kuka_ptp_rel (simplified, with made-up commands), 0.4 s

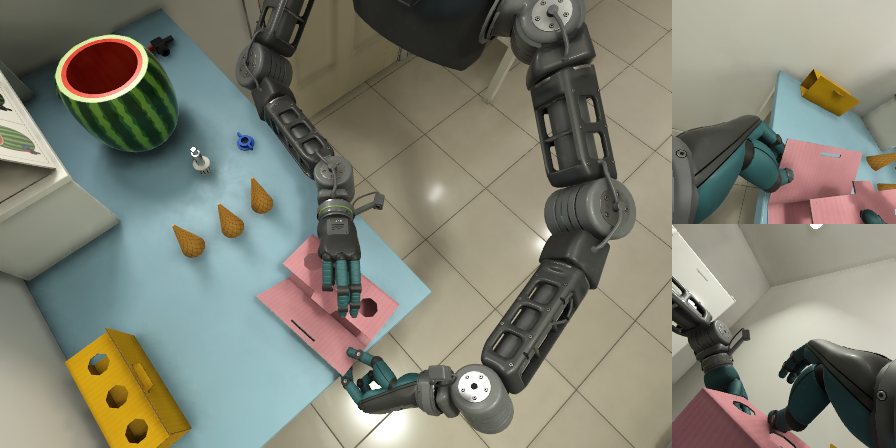R joints 52 -1 -69 80 -41 -29 84, 603 262 128, 68 57 -46, 35 30 89, 49, tips 15 15 124, 24 79 125, 6 79 125, -10 40 66. L joints 59 51 -54 60 118 -63 20, 658 316 39, -20 -86 -47, -94 3 34, 0, tips 16 -39 123, 24 -56 125, 7 -49 124, -10 -40 61. Torso joints 256. Base. Camera 718 328 745, -31 -25 -92, -63 78 1

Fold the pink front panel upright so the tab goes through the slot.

R: PTP_REL {A1 -0.12, A2 0.01, A3 0.01, A4 0.01, A5 -0.13, A6 0.02, A7 0.05}
R: GRIP(52.0)
L: PTP_REL {A1 -1.85, A2 1.46, A3 1.24, A4 2.81, A5 0.65, A6 2.40, A7 -1.52}
L: GRIP(0.2)
L: SET_ring({ring_x 0.0, ring_y -1.4, ring_z -3.7})
